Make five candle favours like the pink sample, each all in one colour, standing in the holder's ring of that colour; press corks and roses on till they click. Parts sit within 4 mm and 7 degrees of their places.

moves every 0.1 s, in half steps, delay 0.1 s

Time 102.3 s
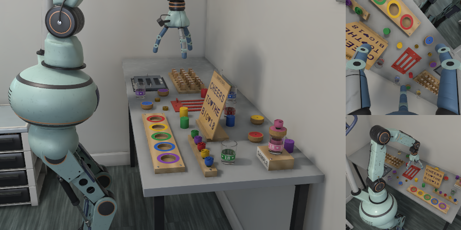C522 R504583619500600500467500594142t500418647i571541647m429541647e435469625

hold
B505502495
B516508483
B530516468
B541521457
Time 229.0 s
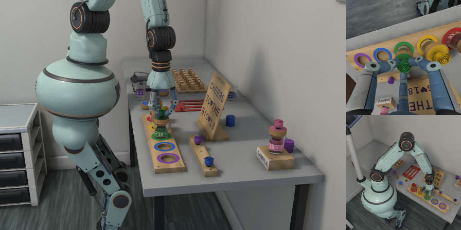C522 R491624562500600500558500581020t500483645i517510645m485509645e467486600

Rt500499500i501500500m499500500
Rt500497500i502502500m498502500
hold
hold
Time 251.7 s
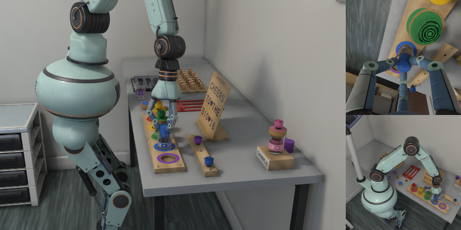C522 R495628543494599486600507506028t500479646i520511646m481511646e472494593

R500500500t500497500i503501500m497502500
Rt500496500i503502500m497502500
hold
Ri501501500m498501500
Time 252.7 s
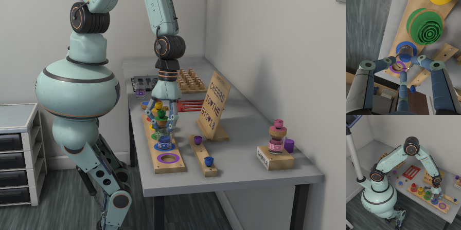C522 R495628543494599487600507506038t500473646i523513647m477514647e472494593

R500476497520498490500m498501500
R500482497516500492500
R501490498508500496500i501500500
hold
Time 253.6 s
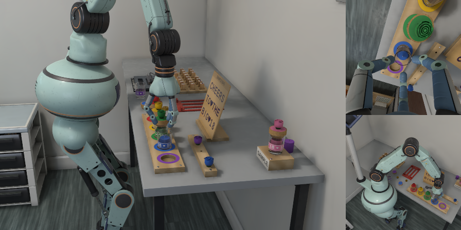C522 R495623542500600499600500507044t500470646i526515647m474515647e467493591

B500486500
B500481500
B500476500
B500473500
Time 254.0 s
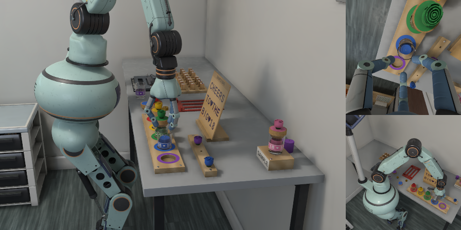C522 R496623536500600499600500507044t500470646i526515647m474515647e468493585

B500470501
B500468501
B500465500
B500464500
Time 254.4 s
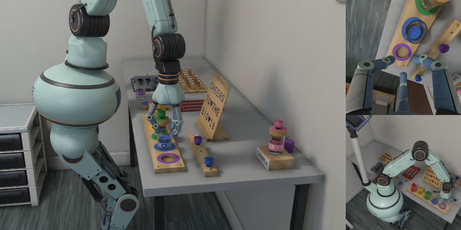C522 R499623521500600499600500508044t500470646i526515647m474515647e471493569

B500463500
B500463500
B500464500
B500465500
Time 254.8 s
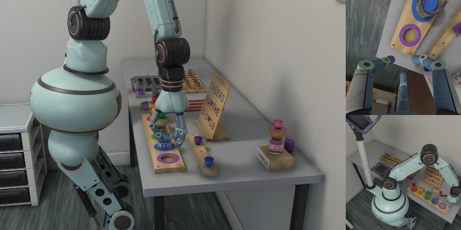C522 R501623507500600500600500508044t500470646i526515647m474515647e473493557

B500466500
B500469501
B500472501
B500476500
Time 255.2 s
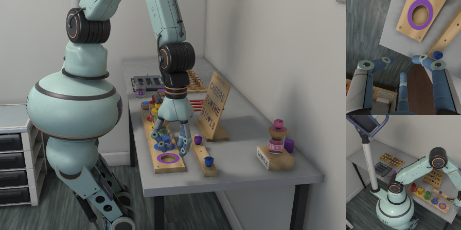C522 R503623493500600500600500508044t500470646i526515647m474515647e476493542

B500480500
B500484500
B500489500
B500493500
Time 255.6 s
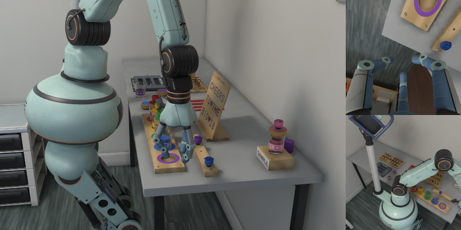C522 R505623484500600500600500508044t500470646i526515647m474515647e477493533

hold
hold
hold
R500486503
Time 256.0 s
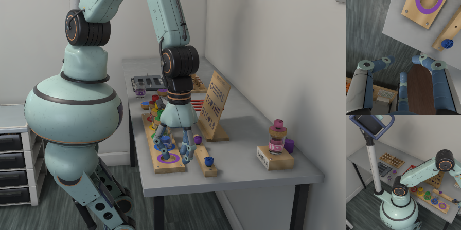C522 R505623484500600500600500508044t500470646i526515647m474515647e478493532

R503472510t500494500i505503500m495503500
R508456529500496500500t500487500i511507500m488507500
R514448551500494500500m489506500
R521450576500492500500
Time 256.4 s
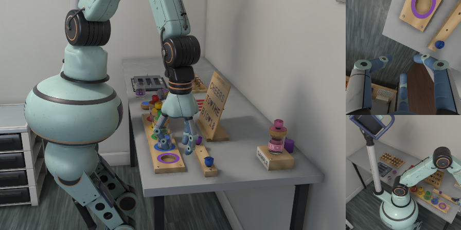C522 R506616488500600499600500510059t500462646i532519647m468519647e476489536

R524462594502488501500
R526476602502486501500
R522486604502484501500
R518496606503482500500
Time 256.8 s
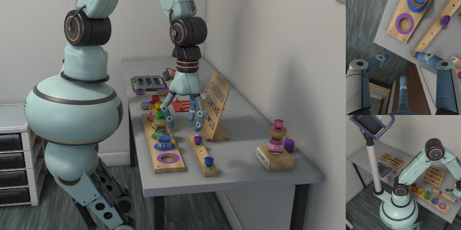C522 R511609508500600499598501518070t500457646i537522647m463521647e475480550

R514504608501480498500
R512508607500478500500
R508508609502476501500
R502506607503476500500
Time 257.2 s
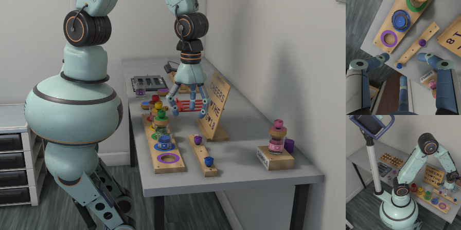C522 R514609532500600499594501534070t500457646i537522647m463521647e474476562

R498506606503476500500
R495508606503476500500
R492508610502474501500
R486508608500474500500
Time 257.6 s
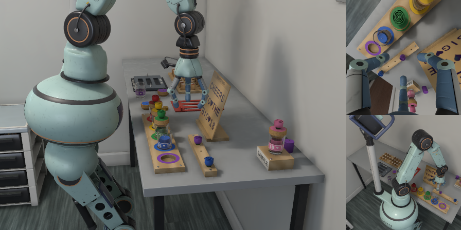C522 R513611555500600499586501551070t500457646i537522647m463521647e473473572

R482508607501472498500
R478508606503472500500
R473508605503474500500
R470508606502474501500
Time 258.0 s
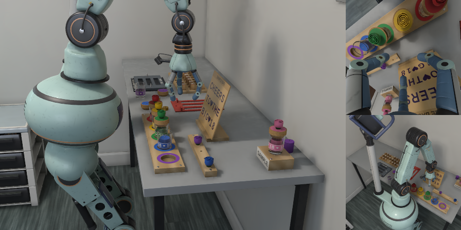C522 R509612578500600499574501567070t500457646i537522647m463521647e471472581

R466506605502474501500
R461506601503474500500
R456508602503476500500
R454508601502478501500
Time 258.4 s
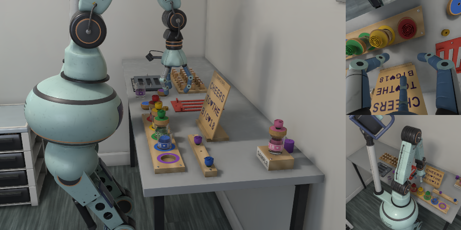C522 R499614603501600499558500581070t500457646i537522647m463521647e468471592

R451508598502478501500
R448512596502480501500
R444518593503482502500
R443528589503484502500
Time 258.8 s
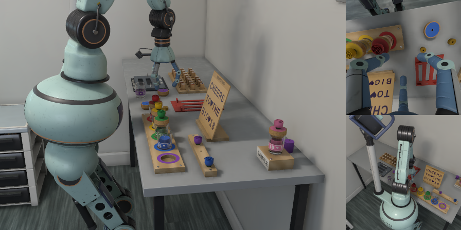C522 R490616621500600499546501589070t500457646i537522647m463521647e466471600

R443538585502486501500
R444550578502488501500
R451560565503492500500
R467560543503496500500
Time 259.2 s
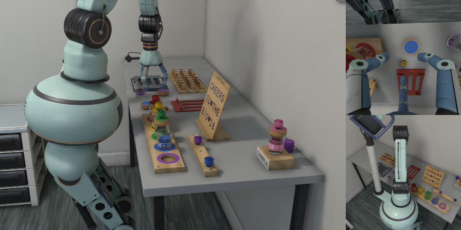C522 R477625638500600499537501593070t500457646i537522647m463521647e468477615

R482556524
R492544511502498501500
R498528503
R502514501
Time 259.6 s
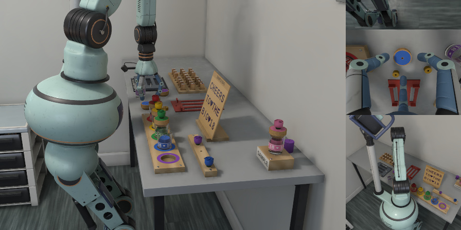C522 R473635643500600499535501594070t500457646i537522647m463521647e472486629

hold
R502502501
R500500500
hold
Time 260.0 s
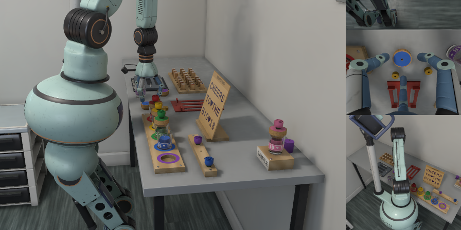C522 R474637643500600500535500594070t500457646i537522647m463521647e473488630

hold
hold
R501512498
R501524496
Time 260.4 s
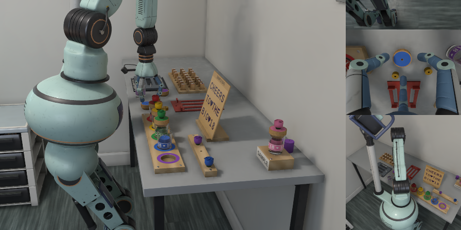C522 R474638643500600500535501594070t500457646i537522647m463521647e474489631

R501534496
R500538497t500505500i496497500m505497500
R498530499
R497516500i496497500
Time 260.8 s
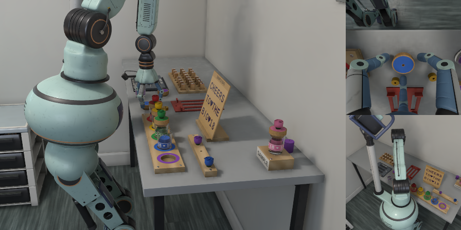C522 R474644642500600499535501594066t500459646i536521647m465520647e477494635

R499506502t500505500i496497500m505497500
Rt500505500i495497500m505497500
R500500500m505497500
Rt500505500i495498500m505497500
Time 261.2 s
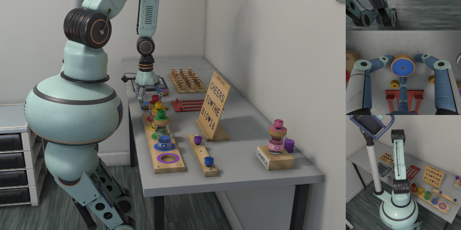C522 R473646642500600500535501594052t500466646i530517647m471517647e478496636

Rt500504500i495498500m505497500
Rt500504500i495498500m505497500
Rt500504499i494496498m507496498
Rt500515495i481489492m520489491
R500498500t500525489i470482482m531482481
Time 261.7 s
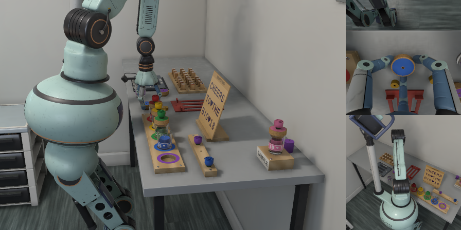C522 R473646642500600500535500594046t500469647i527516647m474515647e478496636

R500486500t500528486i467481479m534480478
R501474498t500528487i468481480m532481479
R509468492t500527487
R516466485m531480480
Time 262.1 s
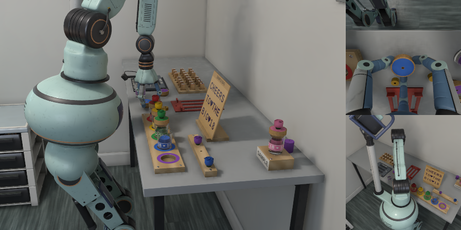C522 R473643642500600500535500594042t500470646i525515646m476515646e476493634

R520466483
R520468483
R526466475e497472458
R543464467e494470438
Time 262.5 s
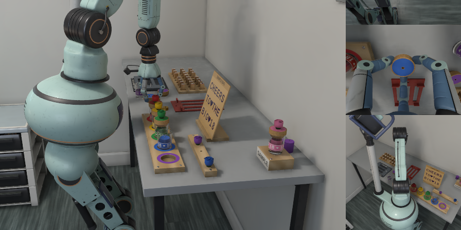C522 R477636639500600500535500594042t500470646i525515646m476515646e476487627

R547460451
R561442436501498498500
R572454424
R571466419499496502500
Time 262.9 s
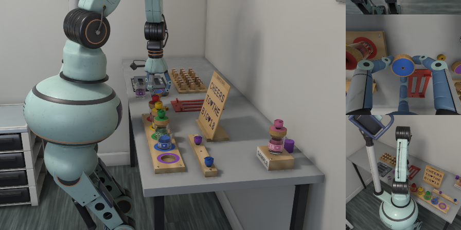C522 R486628630501600500535499594042t500470646i525515646m476515646e476481614

R559474415m531479480
R553476407498496499500
R546480402498496499500
R537480398498496499500
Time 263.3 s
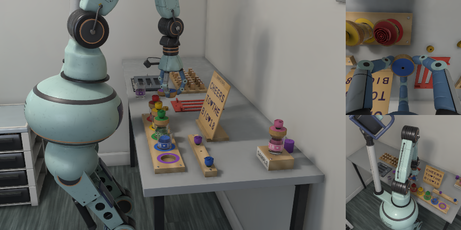C522 R500622612500600501533499594042t500470646i525515646m476515646e476476599

R528480393497496500500
R515480394497496500500
R505480394497496500500
R495482391498496499500
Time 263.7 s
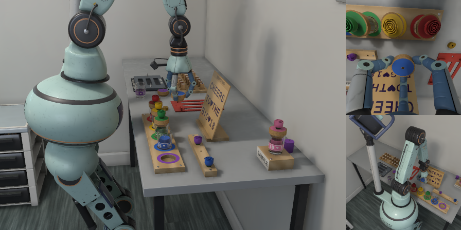C522 R506617589500600501531499595042t500470646i525515646m476515646e475474587

R485484391
R476490392497496500500
R468498393i469480481m530478480
R462510398
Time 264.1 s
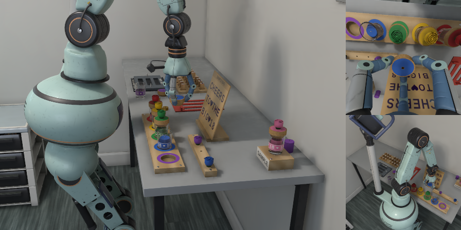C522 R504614566501600501529499596042t500470646i525515646m476515646e470471577

R460522404
R463534422499498502500
R471542446
R482538471
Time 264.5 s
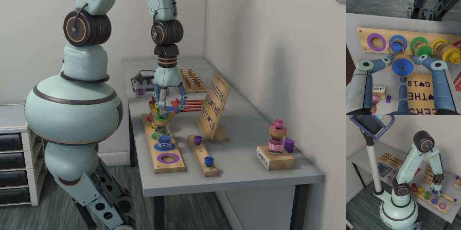C522 R496617546501600501528498596042t500470646i525515646m476514646e472474566

R491526488
R497512498497500500500
hold
R500502500
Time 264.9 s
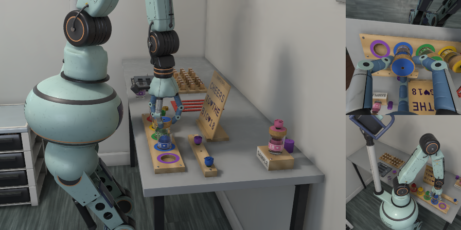C522 R494623542500600500528500596042t500470646i525515646m476514646e476477561

hold
hold
R502506501
R504512501i470479481
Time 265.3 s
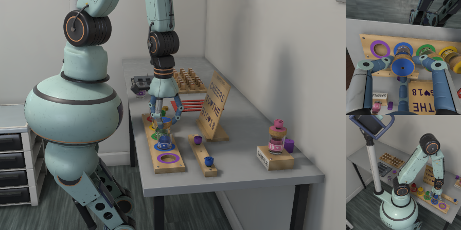C522 R494623542500600500528500596042t500470646i525515646m476514646e477477561

R506518502
R504520501
R503518500
R500516500
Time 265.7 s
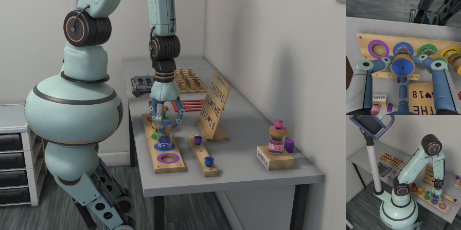C522 R495627542500600500528500596042t500470646i525514646m476514646e481481559

R500512500
R500508500
hold
hold
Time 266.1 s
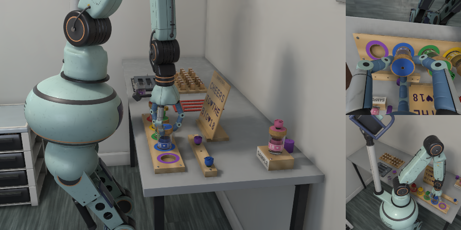C522 R495630542500600500528500596042t500470646i525514646m476514646e482482558

hold
R500508500
R500516500
R500520500
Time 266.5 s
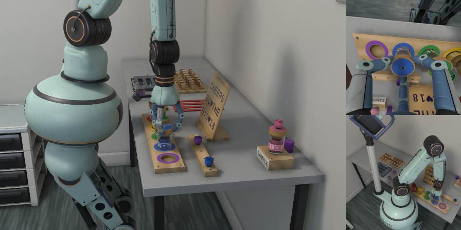C522 R495630542500600500528500596042t500470646i525514646m476514646e483483557

R501524498t500527488i468482481m532481480
R503524500
R503526500
hold
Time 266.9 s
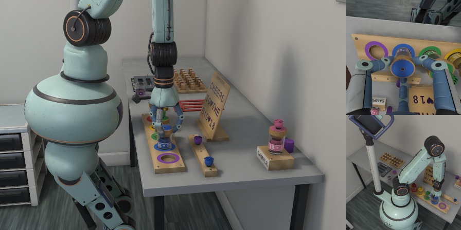C522 R494631543501600499528501596042t500470645i524515644m475514645e484483557

hold
R506508499i472482484m533481481
R504486498
R504480498
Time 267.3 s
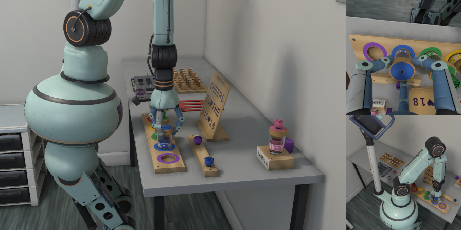C522 R494633543500600500528500596042t500469645i523514644m475516645e484484557

R501478498
R500486500
hold
R499498502
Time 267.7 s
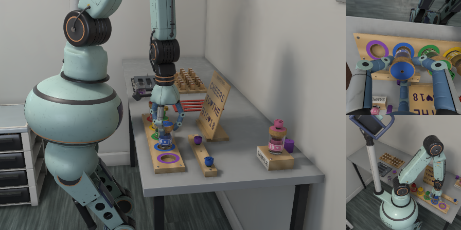C522 R495629542500600500528500596042t500469645i523514644m476516645e482482558

hold
hold
hold
hold
R500492500
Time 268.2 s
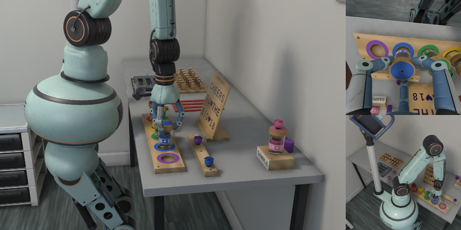C522 R495629543500600500528500596042t500469645i523514644m476516645e482481558

R498484499
R498480499
R500482500
R500490500i470483483m532478481
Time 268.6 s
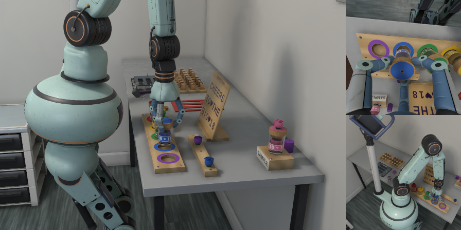C522 R495626542500600500528500596042t500469645i523514644m476516645e478479560

hold
hold
hold
R497496500500498500500i472482483m534479479
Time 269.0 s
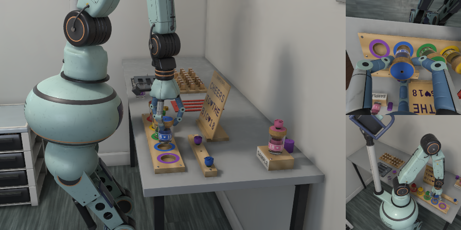C522 R495625542500600500528500596042t500469645i522515644m474515646e478478560

R496492499
R496492499
R498494499
R500496500
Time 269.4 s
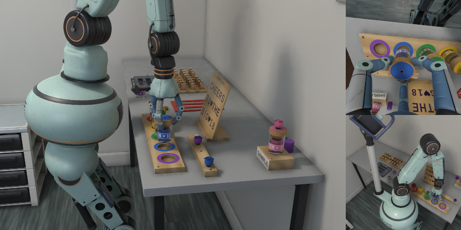C522 R494624542500600500527500596042t500469645i522515644m475515646e477478561

hold
hold
hold
hold
R500510503
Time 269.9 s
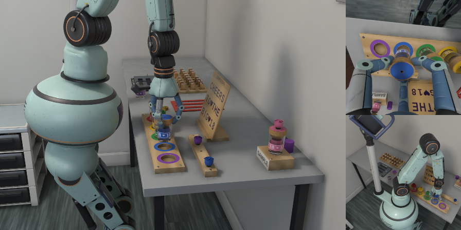C522 R494623542500600500527500596042t500469645i522515644m475515646e476477561

R500520503
R500526503
R500530503
R499530502
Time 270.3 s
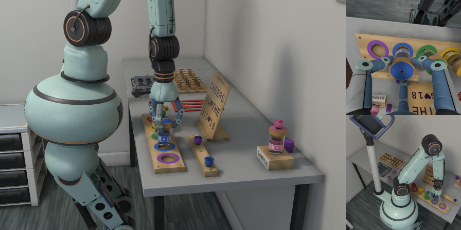C522 R494628543500600500527500596042t500469645i522515644m475515646e480480559

R500526500
R500518500
R500510500t500521492i478486488m527484486
Rt500507498i492495497m510494497
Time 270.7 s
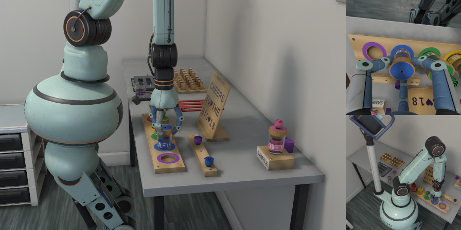C522 R494633543500600500527500596042t500469645i522515644m475515646e485484556

Rt500499500i500501500m499500500
R501502498t500497500i502502500m497501500
Rt500496500i503503500m496502500
Rt500492500i509504501m492504500
